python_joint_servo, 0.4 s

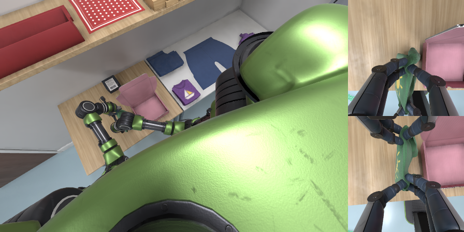R joints -49 2 101 12 -59 128, 436 149 1002, 42 0 -91, 0 -100 0, 0, tips 0 -7 144, 12 6 148, -12 7 148. L joints 0 6 100 40 -96 89, 541 150 1003, 21 1 -98, -8 -100 -2, 0, tips 0 11 146, 12 -5 147, -12 -3 148. Torso joints 793. Base. Camera 79 -27 1770, 26 -18 -95, -56 -83 0
right.servo_j([-0.857, 0.041, 1.767, 0.207, -1.029, 2.231])
right.gripper.move(0.000)
right.move_thumb(0.000, -0.007, 0.144)
right.move_index(0.012, 0.006, 0.148)
right.move_middle(-0.012, 0.007, 0.148)
left.servo_j([-0.006, 0.107, 1.743, 0.692, -1.676, 1.552])
left.gripper.move(0.000)
left.move_thumb(0.000, 0.011, 0.146)
left.move_index(0.012, -0.005, 0.147)
left.move_middle(-0.012, -0.003, 0.148)
torso.move(0.793)
base.move(0.000, 0.000, 0.000)

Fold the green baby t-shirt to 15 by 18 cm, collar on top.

right.servo_j([-0.871, 0.060, 1.743, 0.194, -1.026, 2.244])
right.move_thumb(0.000, 0.016, 0.131)
right.move_index(0.012, -0.016, 0.136)
right.move_middle(-0.012, -0.015, 0.135)
left.servo_j([0.017, 0.109, 1.733, 0.706, -1.681, 1.531])
left.move_thumb(0.000, -0.017, 0.130)
left.move_index(0.012, 0.016, 0.136)
left.move_middle(-0.012, 0.019, 0.135)
base.move(-0.001, -0.026, 0.000)
